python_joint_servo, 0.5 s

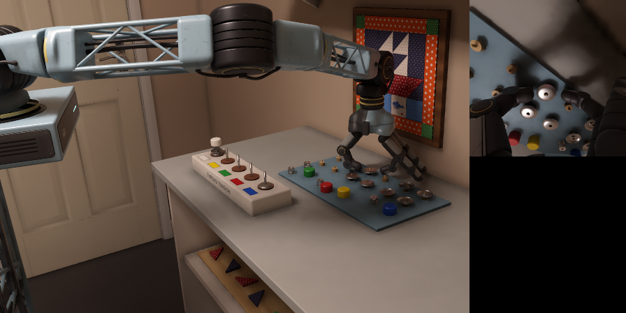R joints 25 87 70 66 -79 73 78, 901 73 18, 0 0 -100, 77 -63 0, 47, tips 0 -36 158, 30 123 159, 0 34 160, -30 125 157. Torso joints 573. Base. Camera 351 -1066 541, 15 93 -35, 98 -19 -8
arm.servo_j([0.434, 1.521, 1.217, 1.153, -1.373, 1.270, 1.364])
arm.gripper.move(0.047)
arm.move_thumb(0.000, -0.036, 0.158)
arm.move_index(0.030, 0.123, 0.159)
arm.move_middle(0.000, 0.034, 0.160)
arm.move_ring(-0.030, 0.125, 0.157)
torso.move(0.573)
base.move(0.000, 0.000, 0.000)

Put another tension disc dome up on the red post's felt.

arm.gripper.move(0.035)
arm.move_thumb(0.000, -0.030, 0.158)
arm.move_index(0.030, 0.125, 0.157)
arm.move_middle(0.000, 0.025, 0.160)
